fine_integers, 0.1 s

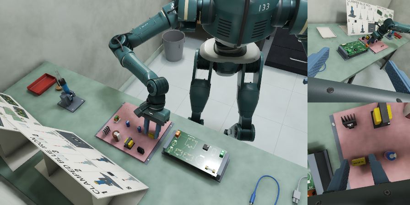R 488 -305 820, 31 -13 -94, -35 -94 1, 38. L 424 218 1039, 37 -90 -24, -91 -40 10, 110. Base. Camera 970 -136 1562, -64 -19 -74, -20 98 -8
48758,-30530,81997,29780,-5318,5091,3790,42354,21818,103924,17288,-10434,12689,11000,0,0,0

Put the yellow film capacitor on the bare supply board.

48758,-30529,81297,29768,-5359,5095,3790,42352,21828,103920,17288,-10433,12689,11000,-8,0,0
